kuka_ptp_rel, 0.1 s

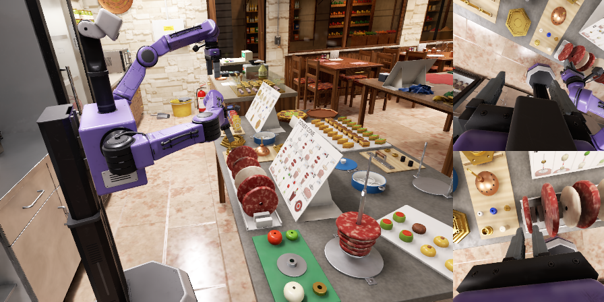R joints 94 -5 90 66 39 109 50, 563 94 180, 33 -9 -94, -25 -97 0, 19. L joints 146 11 8 44 32 -127 43, 577 318 457, 0 0 -100, 0 -100 0, 94. Torso joints 696. Base. Camera 85 -1065 693, 33 85 -42, 92 -39 -6

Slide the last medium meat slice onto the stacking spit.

R: PTP_REL {A1 -0.50, A2 0.10, A3 -0.13, A4 -0.32, A5 -0.13, A6 -0.55, A7 -0.04}
L: PTP_REL {A1 -0.03, A2 -0.02, A3 0.01, A4 -0.05, A5 0.03, A6 -0.04, A7 0.03}
